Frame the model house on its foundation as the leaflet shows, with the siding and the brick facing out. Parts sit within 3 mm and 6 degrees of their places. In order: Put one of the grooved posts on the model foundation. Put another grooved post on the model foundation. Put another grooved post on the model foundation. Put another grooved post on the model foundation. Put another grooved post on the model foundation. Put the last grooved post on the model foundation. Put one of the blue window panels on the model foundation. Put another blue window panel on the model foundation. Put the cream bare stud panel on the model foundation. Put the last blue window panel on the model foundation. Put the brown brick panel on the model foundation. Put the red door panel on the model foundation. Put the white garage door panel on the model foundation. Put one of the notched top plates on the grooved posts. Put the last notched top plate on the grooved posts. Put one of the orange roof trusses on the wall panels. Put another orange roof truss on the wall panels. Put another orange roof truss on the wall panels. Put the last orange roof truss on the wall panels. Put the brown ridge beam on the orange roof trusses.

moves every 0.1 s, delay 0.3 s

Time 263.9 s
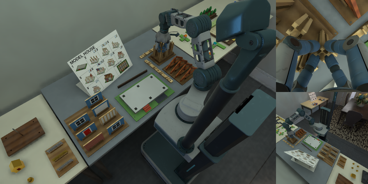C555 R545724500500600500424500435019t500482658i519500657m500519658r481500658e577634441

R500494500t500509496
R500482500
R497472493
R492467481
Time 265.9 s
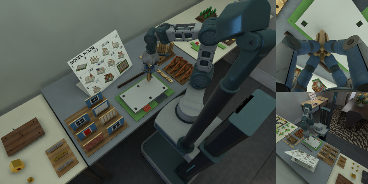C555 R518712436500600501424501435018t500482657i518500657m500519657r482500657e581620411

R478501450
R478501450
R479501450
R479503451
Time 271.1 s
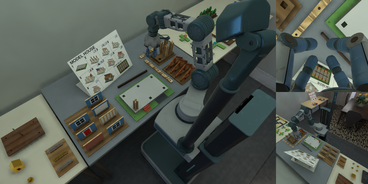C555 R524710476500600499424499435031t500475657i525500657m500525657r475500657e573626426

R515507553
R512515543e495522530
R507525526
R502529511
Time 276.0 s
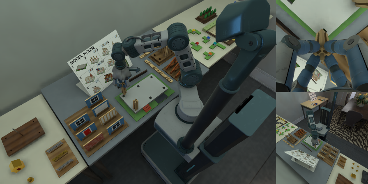C555 R476716412500600500424501435018t500482656i519500656m500518657r482500657e545627411

R500500501
hold
hold
R499502500499500501500
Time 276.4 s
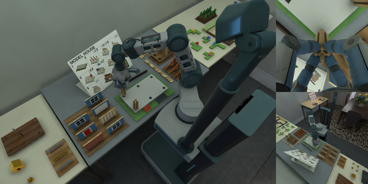C555 R476717411500600500424500435018t500482656i519500656m500518657r482500657e544628411

R499504501
R500507501
R500509500
R500510500
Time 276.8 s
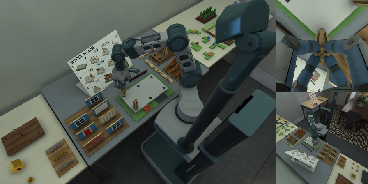C555 R476717411499600499424499435018t500482656i519500656m500518657r482500657e544628411

R500509500
R500509500t500507497m500486492r515500492
R500509500
hold
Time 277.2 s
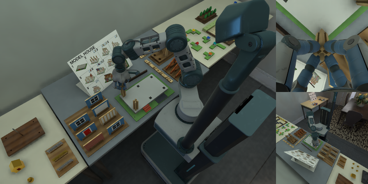C555 R475721411499600499424499435018t500482656i519500656m500518657r482500657e543629411

hold
hold
hold
Rt500503499i494500497m500493497r508500496
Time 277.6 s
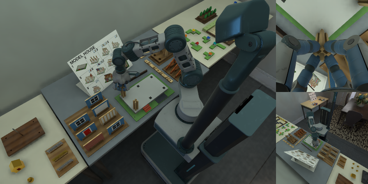C555 R476724411499600499424499435018t500482656i519500656m500518656r482500657e542630411

Rt500499500i501500500m500500501r501500500
Rt500498500i502500500m500502500r498500500
R500500500t500496500i504500500m500504500r496500500
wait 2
Rt500498500i502500500m500502500r496500500
R500493500m500502500
R500480500t500498500m500502500
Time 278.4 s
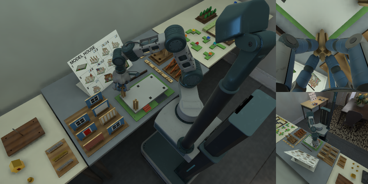C555 R476724411499600499424499435026t500477657i523500657m500522657r478500657e542630411

R504469505t500499501i501500501
R511463513t500499501i501500501
R520469524
R529484535
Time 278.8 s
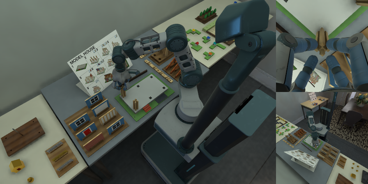C555 R476719411499600499424499435030t500476657i524500657m500524657r475500657e544629411

R535496543
R537501545
R537501545
R536501544
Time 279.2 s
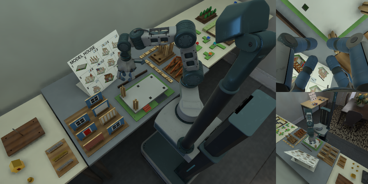C555 R483709421498600499424498435031t500475658i525500658m500525657r475500657e553625413

R537501544
R537501545
R537501545
R536501544
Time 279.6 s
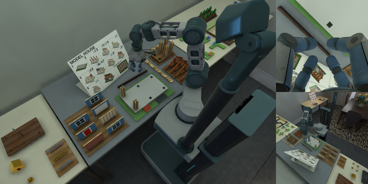C555 R500709442499600499424498435031t500475658i525500658m500525657r475500657e565624417

R536500544
R536500544501500499500e513505512
R537501544
R537502544
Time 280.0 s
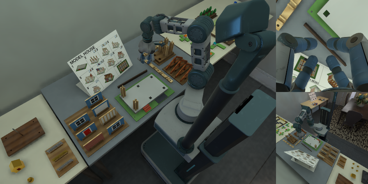C555 R516709460499600499424498435031t500475658i525500658m500525657r475500657e572624420

R536501545
R536501545
R537501544
R536501544
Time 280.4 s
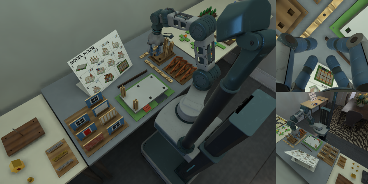C555 R531710479499600499424499435031t500475658i525500658m500525657r475500657e576626426

R535503544
R534508542
R527516533
R516526520
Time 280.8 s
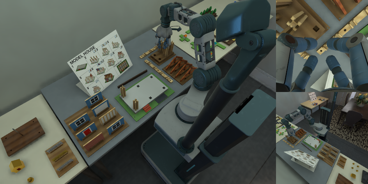C555 R546710498499600499424499435031t500475658i525500658m500525657r475500657e579629435

R506529508e501511510
R501525502e501508504
R499516500e499504502
R499507499e500502500
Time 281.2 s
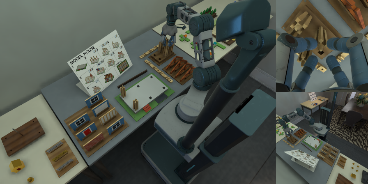C555 R556718510499600499424499435031t500475658i525500658m500525657r475500657e581635444

R499502499
hold
hold
R500501500500500499500t500505500i495500500m500496500r505500500
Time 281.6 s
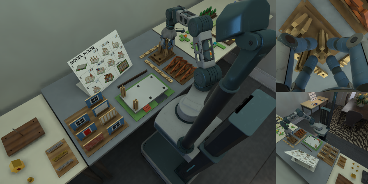C555 R556724510500600500424499435031t500475658i525500658m500525657r475500657e581637446

hold
R500501500t500505500i495500500
Rt500505500i494500500m500496500r505500500
Rt500505500i495500500m500496500r505500500
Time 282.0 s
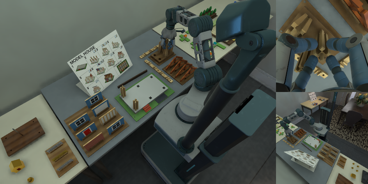C555 R556724510500600500424500435027t500477658i523500658m500523657r477500657e581638446

Rt500501500i499500500m500499501r499500500
Rt500504498i494500497m500495498r506500497
Rt500507495i488500493m500489494r512500493
Rt500510494i484500491m500485491r516500491
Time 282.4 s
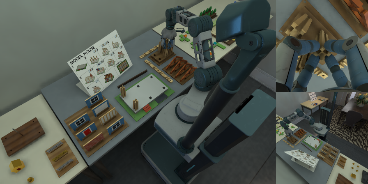C555 R556724510500600500424500435020t500481658i519500659m500521658r480500658e581638446

Rr515500493
Rt500509496m500487494
R500493500
R499480499m500487494r514500493
R497471491
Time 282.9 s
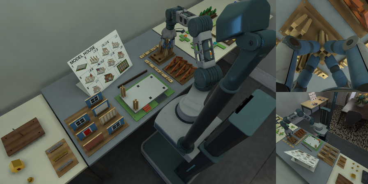C555 R556724510500600500424500435018t500482657i518500657m500519656r482500657e581638446

R492469477
R487477462
R483488451500500500500
R482498447
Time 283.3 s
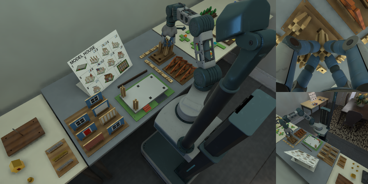C555 R556718509500600500424500435018t500482657i518500657m500519657r481500657e581635443

R481501445
R481501445
R481501445
R481501445
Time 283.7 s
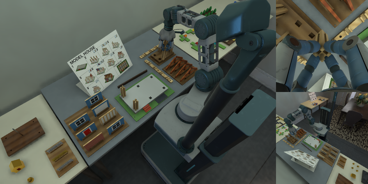C555 R548712487500600501424501435018t500482657i518500657m500519657r482500657e583627429

R481501445
R481501444
R481501445
R481501445
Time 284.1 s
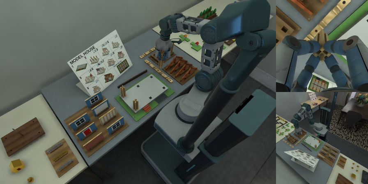C555 R541712465500600501424501435018t500482657i518500657m500519657r482500657e587622416

R481501445
R480501444
R480501444
R481502445e496500497
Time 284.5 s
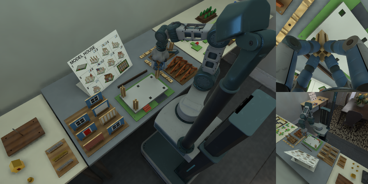C555 R533712442500600501424501435018t500482657i518500657m500519657r482500657e591620408

R481503446
R485507454
R488512470
R494512484
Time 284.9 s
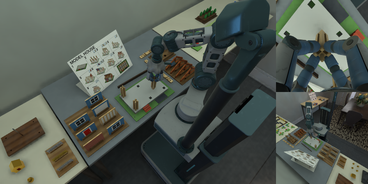C555 R526713419500600501424501435018t500482657i518500657m500519657r482500657e591620406

R498506493
hold
hold
hold
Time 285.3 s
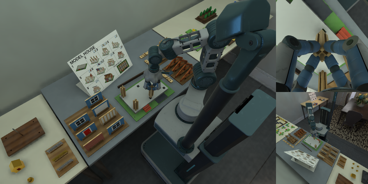C555 R522717407501600500424501435018t500482657i518500657m500519657r482500657e587620406

R499502500
R499504500499500501500
R500507500
R500509501
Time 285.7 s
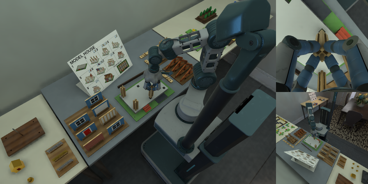C555 R522717407500600500424500435018t500482657i518500657m500519657r482500657e586620406

R500510500
R500510500
R500509500
R500508500
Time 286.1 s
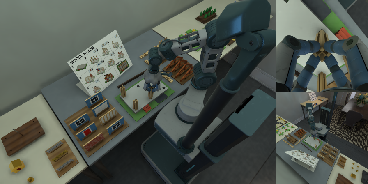C555 R521720407499600499424499435018t500482657i518500657m500519657r481500657e585620406

R500505500
R500502500
hold
hold
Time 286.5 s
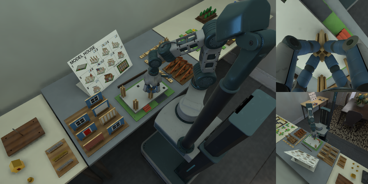C555 R521724407500600499424499435018t500482657i518500657m500519657r481500657e583621406

Rt500504498i493500497m500493497r507500497
R500500500t500499500i500500501m500501500r499500500
Rt500498500i502500500m500502500r498500500
R500500500t500496500i504500500m500504500r496500500
Rt500496500i504500499m500504500r496500500
Rm500503500
Rt500497500i503500500
R500493500m500501500r498500500
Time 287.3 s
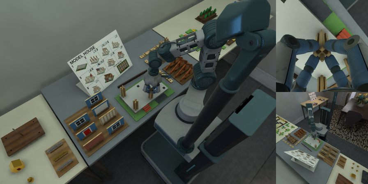C555 R521724407499600499424499435024t500479657i521500657m500522657r479500657e583621406

R500480500i502500500
R501470507m500501500
R504466520i501500500
R508473535
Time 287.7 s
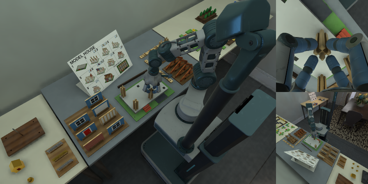C555 R521722407499600499424499435030t500475657i524500657m500524657r476500657e584620406

R510486547
R512497554
R513501556
R513501557
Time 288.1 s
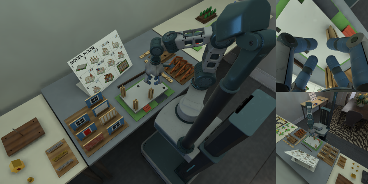C555 R524710417499600499424498435031t500475657i525500657m500525657r475500657e591620406

R513501557
R512502557
R512502556
R512501557
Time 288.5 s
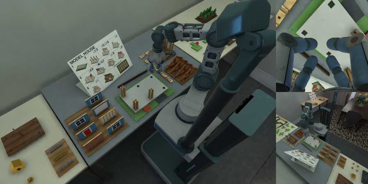C555 R529710441499600498424498435031t500475657i525500657m500525657r475500657e589620408

R512501557
R513502557502500499500e490512527
R512502557
R513501556
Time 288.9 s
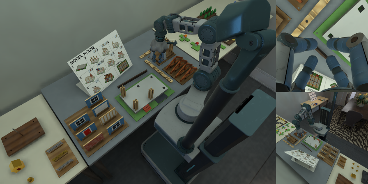C555 R534710464499600498424498435031t500475657i525500657m500525657r475500657e584622416

R511502557
R512502557
R512502556
R511503556
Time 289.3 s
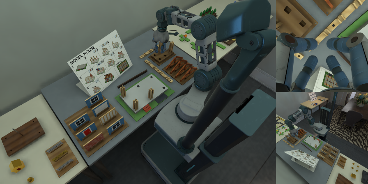C555 R539711488500600499424499435031t500475657i525500657m500525657r475500657e579627429

R511507555
R509514545
R505524528
R501528513
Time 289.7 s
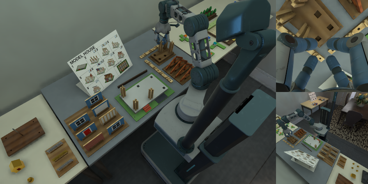C555 R544711511500600499424499435031t500475657i525500657m500525657r475500657e574635445

R500525504
R500517501
R500507500
hold
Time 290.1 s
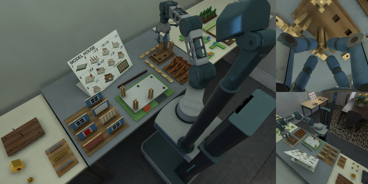C555 R546721521500600499424500435031t500475657i525500657m500525657r475500657e572643455

hold
hold
R500501500t500504500i496500500m500496500r504500500
R500502499
R500502499500501500500i496500500r504500500
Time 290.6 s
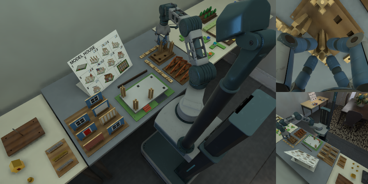C555 R546724521500600500424500435031t500475657i525500657m500525657r475500657e571644455

Rt500504500i496500500m500496500r504500500
Rt500504500i496500500m500496500r504500500
Ri496500500r504500500
Rt500501500i499500500m500499500r501500500
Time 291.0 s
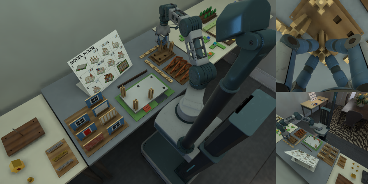C555 R546724521500600500423500436023t500479657i521500657m500521657r479500657e572644455

Rt500504498i493500497m500493497r507500497
Rt500508496i488500494m500488494r512500494
Rt500509495i485500492m500485492r515500492
hold
R500493500
R500482500
R496473493
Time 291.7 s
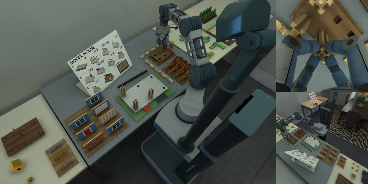C555 R546724521500600500423500436018t500482657i518500657m500519657r482500657e572644455

R490469481e502486483
R483475468
R479487459
R476498454
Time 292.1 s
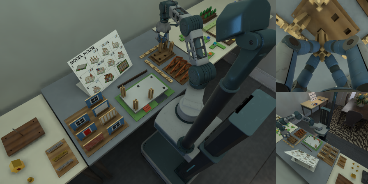C555 R545717519500600500423500436018t500482656i518500657m500518657r482500657e572642454

R475501452
R475501451
R475500451
R475500452
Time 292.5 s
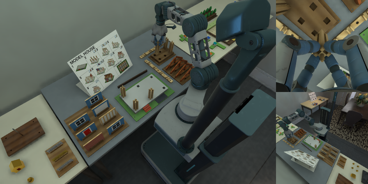C555 R536712502500600501423501436018t500482656i518500657m500518657r482500657e572634442

R475501452
R475501452
R475501452
R475500452
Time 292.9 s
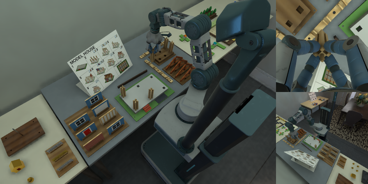C555 R526712482500600501423501436018t500482656i518500657m500518657r482500657e572628431

R475500452e497498485
R475501452e497499486
R475501452
R475501453
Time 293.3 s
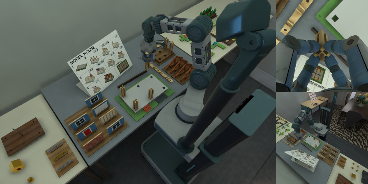C555 R516712462500600501423501436018t500482656i518500657m500518657r482500657e571625422

R476503454
R480506462
R487511475
R493511488
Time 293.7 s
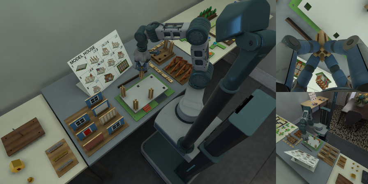C555 R505713442500600501423501436018t500482656i518500657m500518657r482500657e569624417

R498506495
hold
hold
R500500501
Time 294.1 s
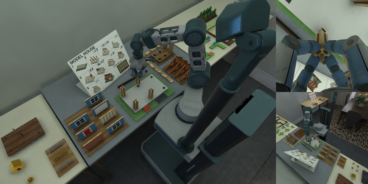C555 R500717432500600500423500436018t500482656i518500657m500518657r482500657e565624415

hold
hold
R500502501499499501500
R499504501
R500507501
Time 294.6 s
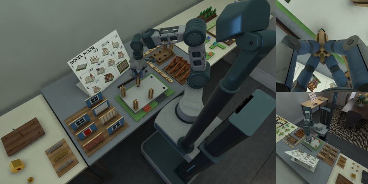C555 R500717432500600500423500436018t500482656i518500657m500518657r482500657e565624415

R500509500
R500510500
R500510500
R500510500
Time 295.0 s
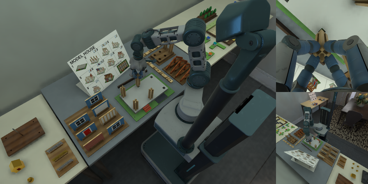C555 R500719432499600499424499435018t500482656i518500657m500518657r482500657e564624415

R500509500
R500505500
hold
hold
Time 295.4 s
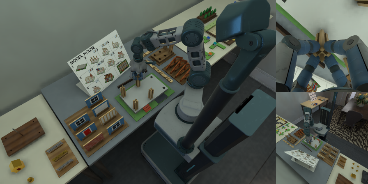C555 R500724432499600499424499435018t500482656i518500657m500518657r482500657e563625416

Rt500504499i493500497m500493497r507500497
R500500500t500499500i500500501m500501500r499500500
Rt500498500i502500500m500502500r498500500
Rt500496500i504500500m500504500r496500500
Rt500496500i504500499
Rr497500500
Rt500498500i503500500m500502500r497500500
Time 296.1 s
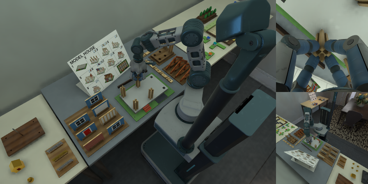C555 R500724432499600499424499435022t500480657i520500658m500520657r480500657e562625416

R500493500t500498500m500502500
R500481500
R503470504
R509463512i501500500
